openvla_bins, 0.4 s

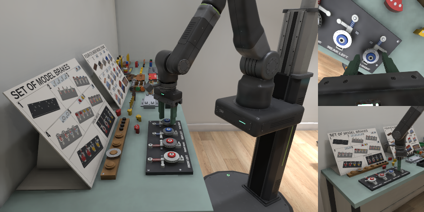R 32 49 825, 0 92 38, -66 -29 70, 54. Base. Camera 405, 0 -92 -38

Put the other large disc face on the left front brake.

125 111 116 128 128 128 125 128 128 128
